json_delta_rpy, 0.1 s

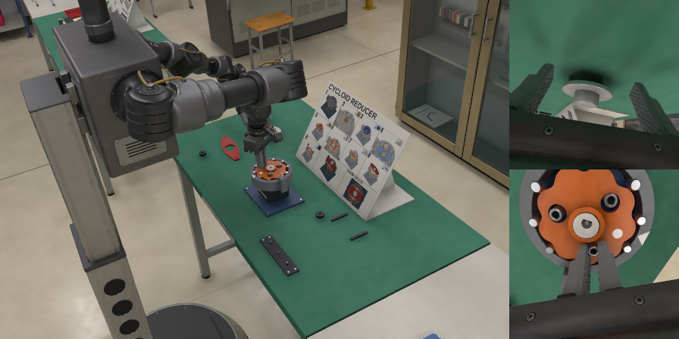R 441 33 124, 0 0 -100, -86 -51 0, 11. L 610 398 36, 12 -60 -79, 98 20 0, 90. Base. Camera -126 -1241 1116, 31 75 -59, 89 -45 -9

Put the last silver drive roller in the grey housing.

{"right": {"grip": 0.00}, "left": {"position": {"x": 0.5, "y": 0.4, "z": 0.3}}}
